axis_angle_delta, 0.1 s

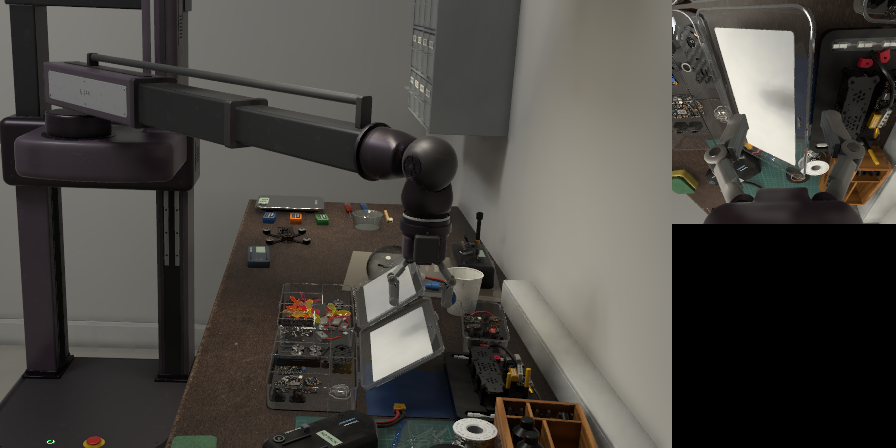R 837 681 112, 0 0 -100, 4 100 0, 59. Camera 1912 525 509, -97 3 -26, 2 100 4

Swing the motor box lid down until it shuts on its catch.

position: 0.1 0.0 -2.8
